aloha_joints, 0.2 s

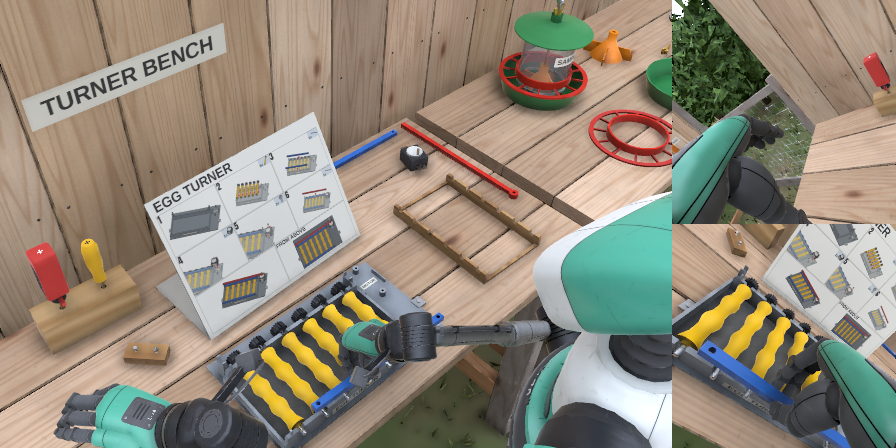R joints 14 19 -44 123 -11 -101 60, 391 -71 84, 0 -1 -100, 95 -30 0, 9, tips 15 34 124, 23 57 125, 6 57 125, -10 43 56, -22 42 51. L joints 102 78 -97 124 -144 61 -109, 536 304 321, 42 8 -90, -89 -15 -43, 96, tips 15 12 123, 21 -106 124, 4 -106 125, -13 -107 122, -28 -104 102. Torso joints 356. Base. Camera 81 558 1123, 36 -62 -70, -86 -51 1
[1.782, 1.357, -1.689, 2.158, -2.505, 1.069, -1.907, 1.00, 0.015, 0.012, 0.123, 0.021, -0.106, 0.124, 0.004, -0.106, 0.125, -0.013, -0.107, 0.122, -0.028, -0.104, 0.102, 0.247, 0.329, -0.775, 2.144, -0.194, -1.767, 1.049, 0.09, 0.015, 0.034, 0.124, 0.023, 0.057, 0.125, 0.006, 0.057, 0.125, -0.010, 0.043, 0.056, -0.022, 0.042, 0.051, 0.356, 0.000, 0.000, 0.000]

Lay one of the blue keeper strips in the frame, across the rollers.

[1.781, 1.358, -1.689, 2.157, -2.505, 1.066, -1.908, 1.00, 0.015, 0.012, 0.123, 0.021, -0.106, 0.124, 0.004, -0.106, 0.125, -0.013, -0.107, 0.122, -0.028, -0.104, 0.102, 0.246, 0.331, -0.774, 2.144, -0.192, -1.762, 1.047, 0.00, 0.017, 0.053, 0.116, 0.022, 0.047, 0.122, 0.006, 0.048, 0.120, -0.010, 0.044, 0.055, -0.022, 0.042, 0.051, 0.356, 0.000, 0.000, 0.000]
